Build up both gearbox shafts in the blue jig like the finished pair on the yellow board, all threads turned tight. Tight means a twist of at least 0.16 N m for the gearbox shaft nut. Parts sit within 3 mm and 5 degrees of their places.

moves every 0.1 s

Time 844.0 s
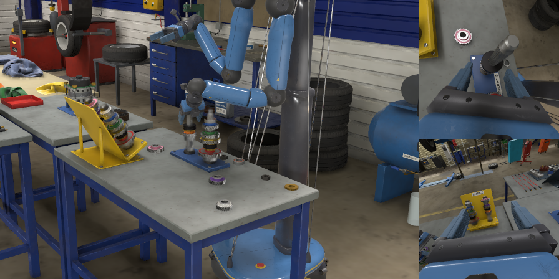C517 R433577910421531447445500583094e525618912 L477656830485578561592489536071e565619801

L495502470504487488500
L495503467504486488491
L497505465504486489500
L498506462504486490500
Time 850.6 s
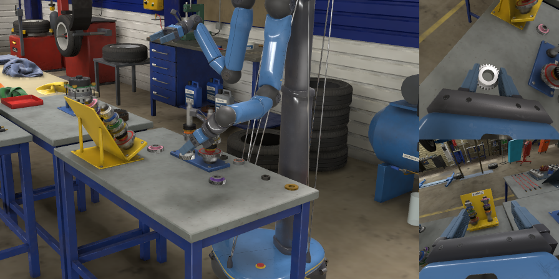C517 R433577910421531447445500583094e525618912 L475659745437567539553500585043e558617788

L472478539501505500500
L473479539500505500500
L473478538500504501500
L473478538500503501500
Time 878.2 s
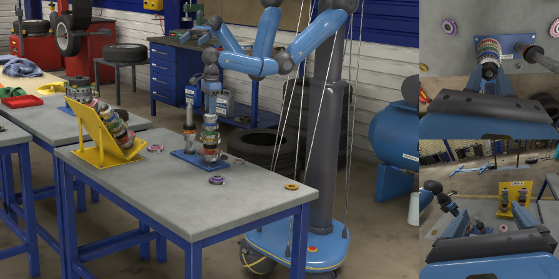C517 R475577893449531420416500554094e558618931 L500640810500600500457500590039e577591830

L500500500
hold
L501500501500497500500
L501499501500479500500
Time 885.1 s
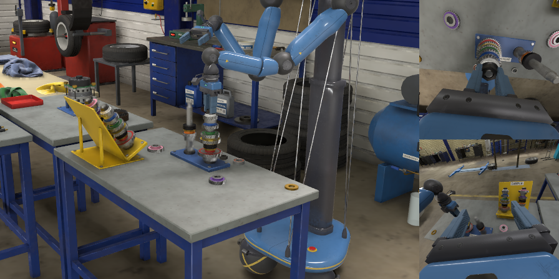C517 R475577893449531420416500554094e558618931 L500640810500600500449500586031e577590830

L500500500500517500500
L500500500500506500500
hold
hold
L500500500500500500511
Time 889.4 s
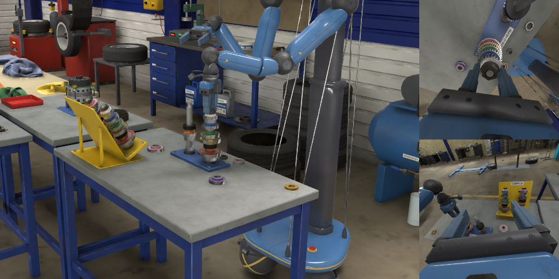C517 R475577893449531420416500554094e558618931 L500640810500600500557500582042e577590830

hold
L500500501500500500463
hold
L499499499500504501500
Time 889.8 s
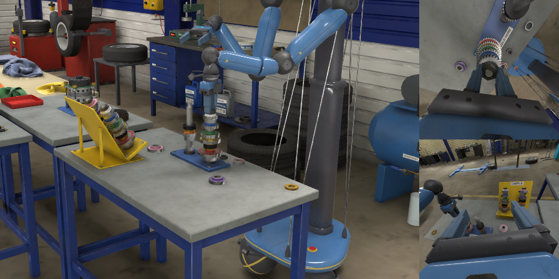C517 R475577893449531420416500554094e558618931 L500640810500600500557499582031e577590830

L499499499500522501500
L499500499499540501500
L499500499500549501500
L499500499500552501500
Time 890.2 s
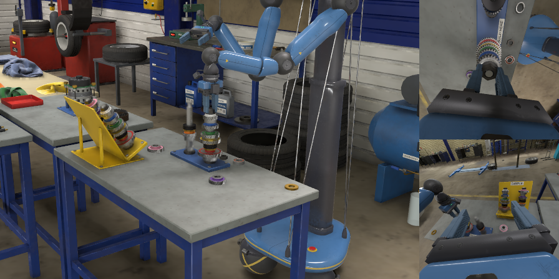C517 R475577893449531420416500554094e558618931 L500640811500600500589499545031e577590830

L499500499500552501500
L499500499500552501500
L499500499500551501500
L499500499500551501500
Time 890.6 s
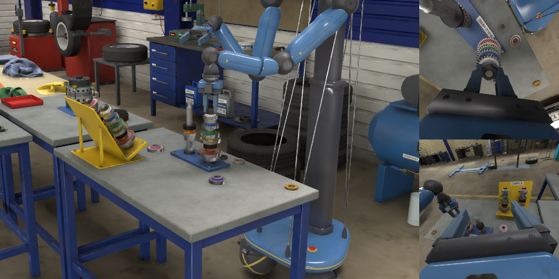C517 R475577893449531420416500554094e558618931 L500640811500600500595500470031e577591830

L499500499500552501500
L499500499500552501500
L498500499500552501500
L498500499500552500500
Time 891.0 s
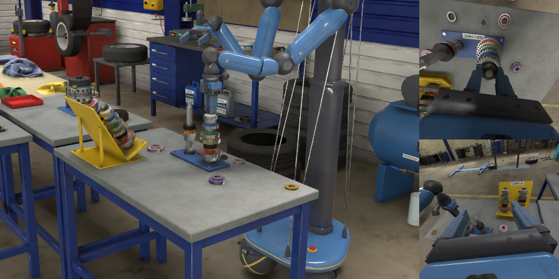C517 R475577893449531420416500554094e558618931 L500640810500600500547500412031e577591830

L498500499500551500500
L498500499501551500500
L498500499501552500500
L498500499500552500500
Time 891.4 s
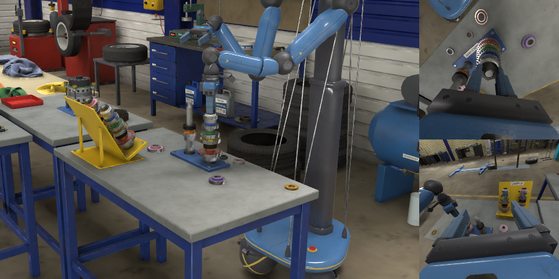C517 R475577893449531420416500554094e558618931 L500640810500600500472500404031e577591830

L498500499500552500500
L498500500501551500500
L499500500500551500500
L499500500500552500500
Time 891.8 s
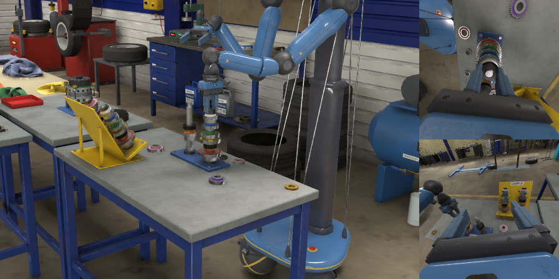C517 R475577893449531420416500554094e558618931 L500640810500600500413500451031e577591830

L499500500500552500500
L499500500500551500500
L499500500500551500500
L499500500500552500500
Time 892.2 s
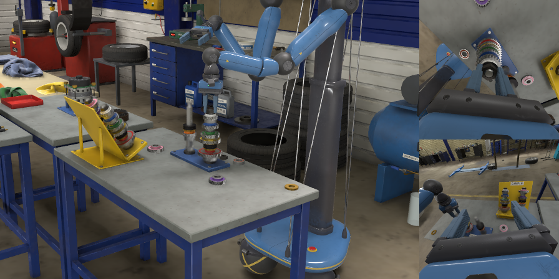C517 R475577893449531420416500554094e558618931 L500640810500600500403500526031e577591830

L499500500500552500500
L499500500500549500500
L499500500500541500500
L499500500500531500500
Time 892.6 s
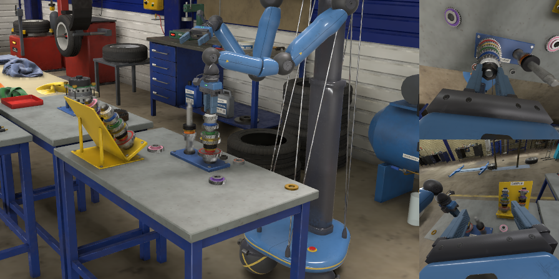C517 R475577893449531420416500554094e558618931 L500640810500600500444500583031e577591830

L499500500500517500500
L499500500500506500500
hold
hold
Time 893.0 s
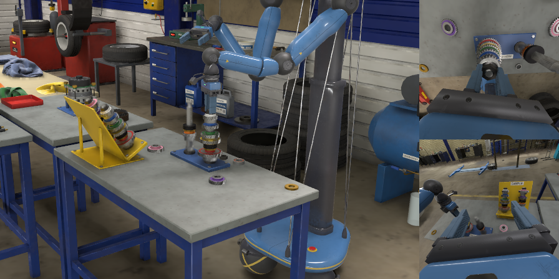C517 R475577893449531420416500554094e558618931 L500640810500600500458500591031e577591830

L499500500500499500511
hold
hold
hold
L500500500500496500500
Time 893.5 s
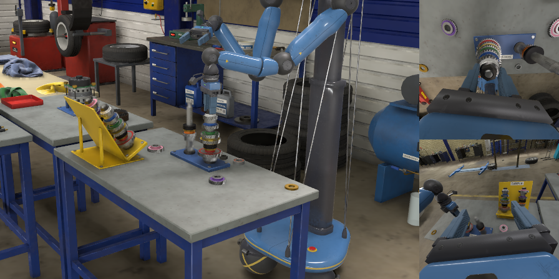C517 R475577893449531420416500554094e558618931 L500640810500600500457500591042e577591830

L501499500500478500500
L501499500500459500500
L501500500500451500500
L500500500500450500500
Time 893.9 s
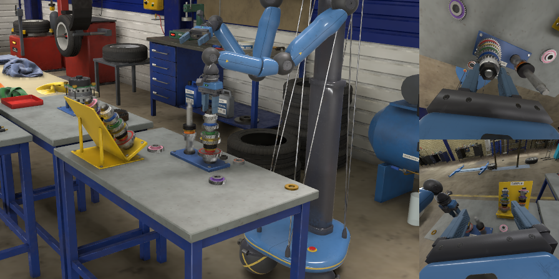C517 R475577893449531420416500554094e558618931 L500640810500600500419500558042e577591830

L500500500500449500500
L500499500500449500500
L500499500500449500500
L500499500500449500500
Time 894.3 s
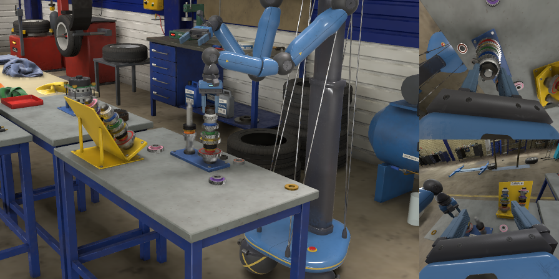C517 R475577893449531420416500554094e558618931 L500640810500600500401499485042e577591830

L501500500500449500500
L501500500500449500500
L500500500501449500500
L500499500501449500500
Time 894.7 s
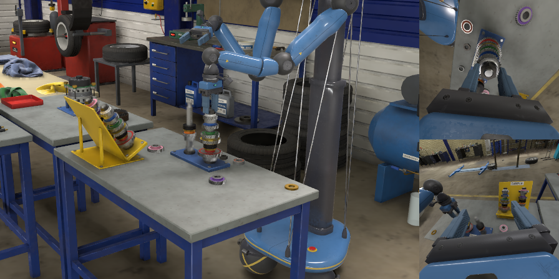C517 R475577893449531420416500554094e558618931 L500640810500600500440500420042e577591830

L500499500500449500500
L500500500500449500500
L500500500500449500500
L501499500500449500500
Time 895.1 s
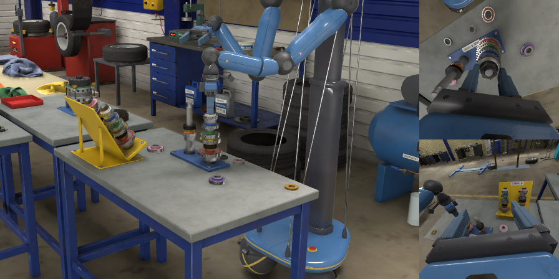C517 R475577893449531420416500554094e558618931 L500640810500600500513500401042e577591830

L500499500500449500500
L500500500500449500500
L500500500500449500500
L501500500500449500500
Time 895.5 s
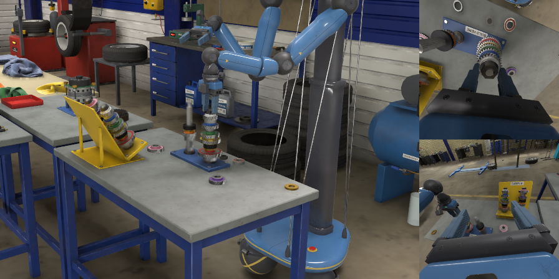C517 R475577893449531420416500554094e558618931 L500640810500600500578500438042e577591830

L500499500500449500500
L500499500500449500500
L500499500500449501500
L501500500500449501500
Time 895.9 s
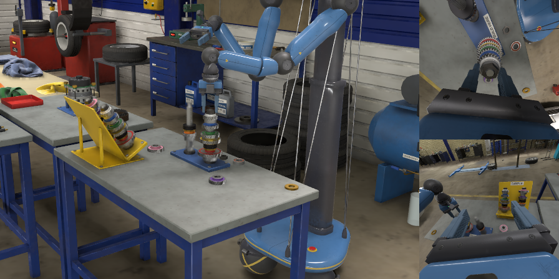C517 R475577893449531420416500554094e558618931 L500640810500600500599500510042e577591830

L501500500501449500500
L500499500501451500500
L500499500500459500500
L500500501500469500500
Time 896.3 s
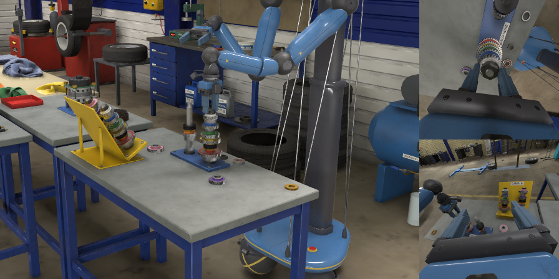C517 R475577893449531420416500554094e558618931 L500640810500600500569500573042e577591830

L500500501500483500500
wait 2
L500500500500500500460
L500500500500500500460
L500499500500500500460
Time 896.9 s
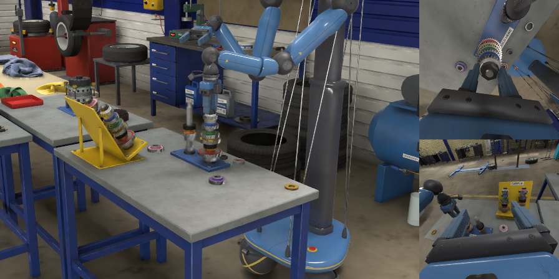C517 R475577893449531420416500554094e558618931 L500640810500600500557500582042e577591830

hold
L501500500500500500460
hold
L500500499500504500500
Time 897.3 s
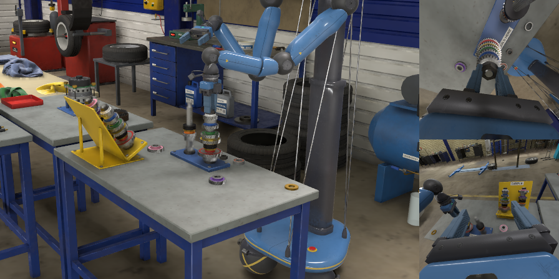C517 R475577893449531420416500554094e558618931 L500640811500600500557500582031e577591830

L500500499500522500500
L500500499499540501500
L500500499500549501500
L499500498500551500500
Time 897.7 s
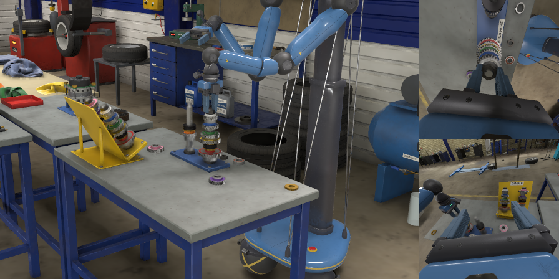C517 R475577893449531420416500554094e558618931 L500640811500600501590500545031e577591830

L499500498499551500500
L499500498500551501500
L499500498500551501500
L499500498500551501500
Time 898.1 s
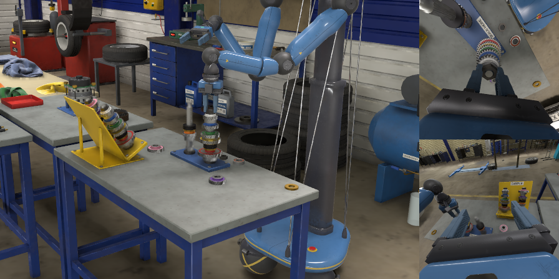C517 R475577893449531420416500554094e558618931 L500640811500600500595500470031e577591830

L498500498500551501500
L498500498500551501500
L498500498500551501500
L498500499500551501500
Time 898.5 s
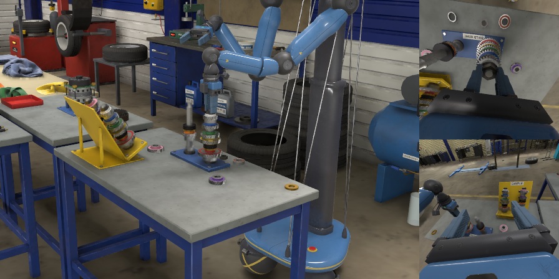C517 R475577893449531420416500554094e558618931 L500640811500600500548500412031e577591830

L498500499500551501500
L498500499500551501500
L498500499500551501500
L498500499500551501500
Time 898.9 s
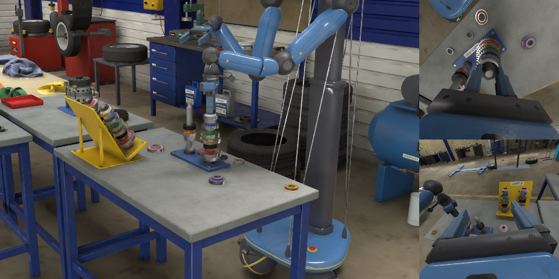C517 R475577893449531420416500554094e558618931 L500640810500600500473500404031e577591830

L498500499500551500500
L498500500500551500500
L498500500501551500500
L498500500501551500500
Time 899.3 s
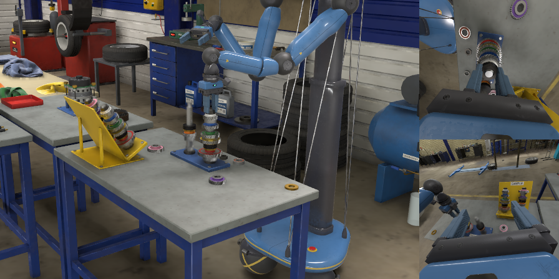C517 R475577893449531420416500554094e558618931 L500640810500600500414500449031e577591830

L498500500500552500500
L498500500500549500500
L499500500500535500500
L499500501500520500500
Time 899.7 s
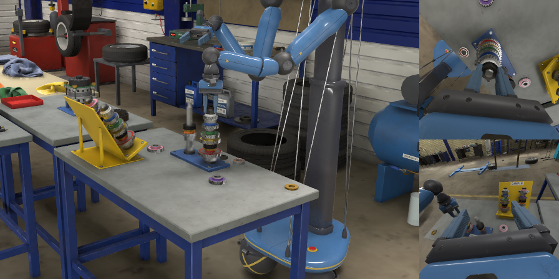C517 R475577893449531420416500554094e558618931 L500640810500600500401500513031e577591830

L499500501500510500500
hold
hold
L499500500500502500517
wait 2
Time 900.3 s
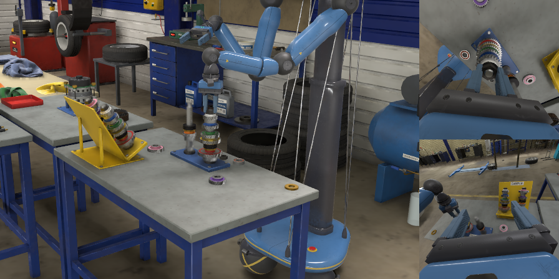C517 R475577893449531420416500554094e558618931 L500640810500600500402500520031e577591830

hold
hold
hold
hold
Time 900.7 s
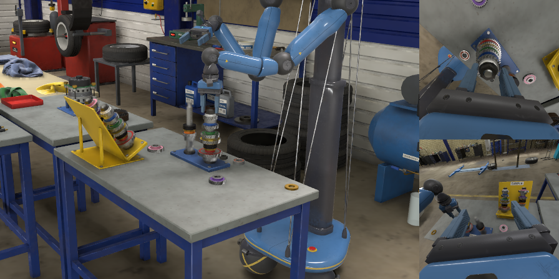C517 R475577893449531420416500554094e558618931 L500640810500600500402500521048e577591830

hold
hold
L500492500500500500523
L500485500
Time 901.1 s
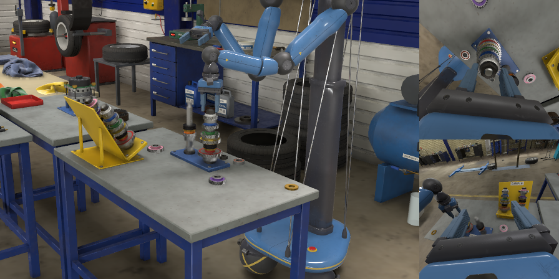C517 R475577893449531420416500554094e558618931 L500638810500600500402500521048e577590830

L501484498501496500500
L504488496503491500500
L508493491505483500500
L512499487507474500500
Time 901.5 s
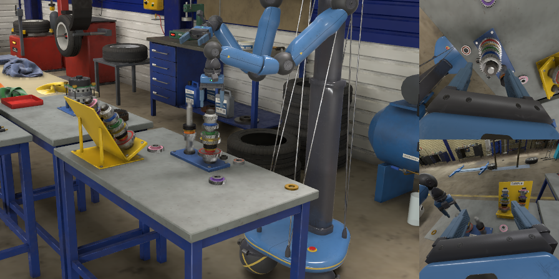C517 R475577893449531420416500554094e558618931 L501633808500600504400499507071e577590828

L516503482508467499500
L520507479509462497500
L523511479510460495500
L526513479511460494500
